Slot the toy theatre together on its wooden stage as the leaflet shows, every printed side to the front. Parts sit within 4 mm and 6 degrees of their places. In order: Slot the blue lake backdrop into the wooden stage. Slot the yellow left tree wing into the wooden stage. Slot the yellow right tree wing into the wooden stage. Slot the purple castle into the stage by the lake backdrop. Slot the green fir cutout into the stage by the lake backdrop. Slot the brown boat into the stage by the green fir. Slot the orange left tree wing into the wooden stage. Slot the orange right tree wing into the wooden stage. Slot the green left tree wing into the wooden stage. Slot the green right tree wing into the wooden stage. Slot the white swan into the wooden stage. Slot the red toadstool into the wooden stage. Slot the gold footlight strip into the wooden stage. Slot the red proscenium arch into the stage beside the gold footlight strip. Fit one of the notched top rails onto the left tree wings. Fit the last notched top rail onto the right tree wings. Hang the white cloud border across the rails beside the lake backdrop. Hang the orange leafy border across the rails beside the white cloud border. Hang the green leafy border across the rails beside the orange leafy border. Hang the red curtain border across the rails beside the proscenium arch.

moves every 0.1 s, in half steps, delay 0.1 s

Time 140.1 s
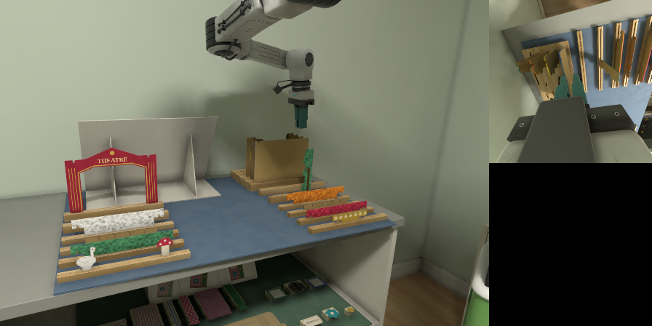C515 R548549556508600505542501409012e478478503

R525506380495500506500
R525506380495500506500
R523508390495500506500
R518508405495500506500
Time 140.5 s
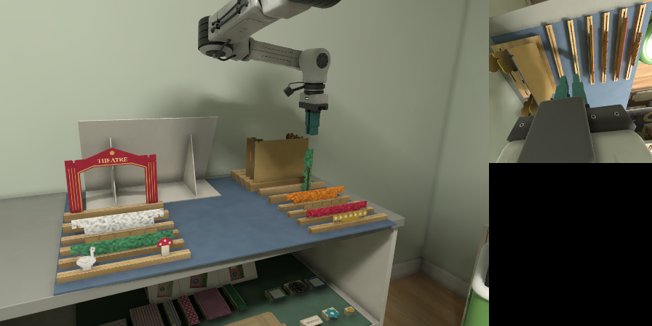C515 R553551530503600502542501409012e474479501

R515506432e505504502
R509504460
R504504482
R501504492
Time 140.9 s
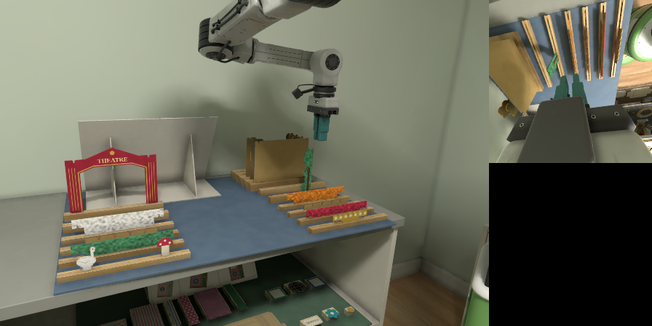C515 R555552516500600501542500409012e475480500

R501502498
hold
hold
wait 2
R493506516
